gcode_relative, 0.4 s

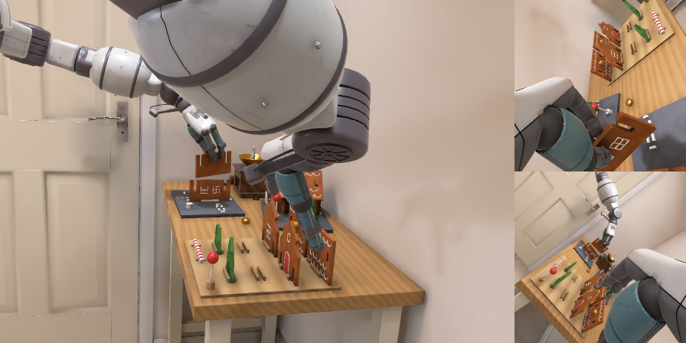R 635 -261 260, 33 34 -88, -12 94 32, 119, tips 21 -14 152, 30 130 154, 6 130 155. L 673 580 173, 43 10 -90, -37 93 -8, 3, tips 21 -44 153, 29 -68 155, 6 -68 154. Base. Camera 371 -930 480, 28 93 -22, 96 -27 6

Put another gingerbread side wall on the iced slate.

T2 G91 G1 X-1.6 Y89.0 Z-11.6 A0.3 B0.7 C-13.9 S0.0
